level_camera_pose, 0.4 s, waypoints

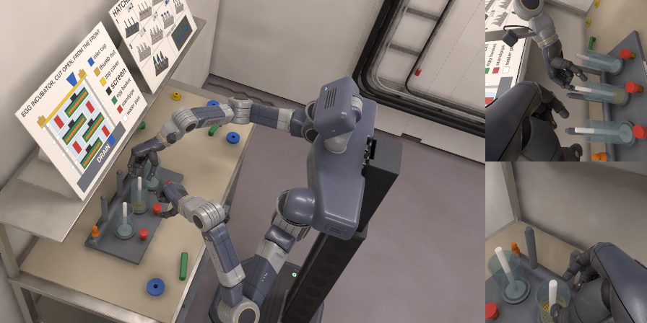R -111 1308 1034, -3 87 -50, -100 0 6, 22, tips 15 21 124, 15 73 126, 6 44 74, -10 40 66, -21 39 59. L -31 1231 868, -58 81 6, 17 19 -97, 25, tips 14 -19 124, 15 -75 126, 7 -44 74, -10 -40 66, -21 -39 60. Base. Camera 2344, 13 75 65, 99 -17 0
R472827508497587450400500506022t500500500i500500500m500500500r500500500l500500500 L492808467442581506517519403025t500500500i500500500m500500500r500500500l500500500 B500500500

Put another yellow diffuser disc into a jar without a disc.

R469818534473581447406490533022m500500501 L492808467442581505517518403024
